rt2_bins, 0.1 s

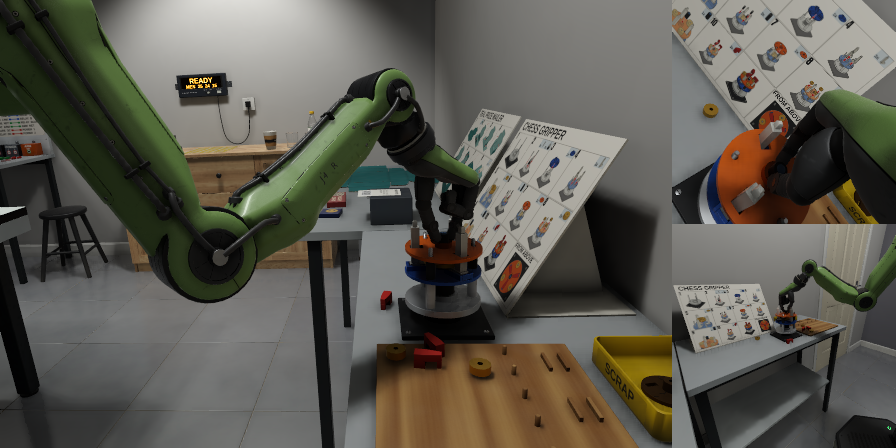R 564 -230 141, 1 1 -100, 96 -27 1, 3, tips 16 34 124, 17 60 125, 7 45 63, -10 43 56. Base. Camera 53 -676 352, 56 78 -27, 80 -59 -5

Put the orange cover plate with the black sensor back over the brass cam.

0 128 128 127 128 128 128 255 128 128 128 128 128 128 128 128 128 128 128 128 128 128 128
